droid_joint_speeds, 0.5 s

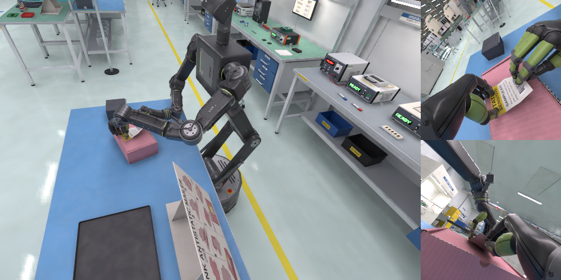R joints 21 21 -73 103 -78 -61 102, 466 21 112, 88 22 -43, 43 4 90, 0, tips 15 41 124, 20 52 126, 4 52 125, -12 47 121, -27 49 109. L joints 60 24 -60 74 79 -66 -35, 553 47 97, 0 0 -100, -29 96 0, 30, tips 15 -24 124, 21 -69 126, 4 -70 125, -13 -70 122, -27 -72 109. Torso joints 450. Base. Camera 556 962 855, -35 -65 -67, -91 41 8

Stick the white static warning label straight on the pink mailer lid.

[0.00, 0.00, 0.00, -0.01, 0.00, 0.00, 0.00, 1.00, 0.000, 0.000, 0.000, 0.000, 0.000, 0.000, 0.000, 0.000, 0.000, 0.000, 0.000, 0.000, 0.000, 0.000, 0.000, -0.02, -0.02, 0.00, -0.05, -0.01, 0.03, -0.04, 0.69, 0.000, 0.000, 0.000, 0.000, 0.000, 0.000, 0.000, 0.000, 0.000, 0.000, 0.000, 0.000, 0.000, 0.000, 0.000, 0.000, 0.000, 0.000, 0.000]
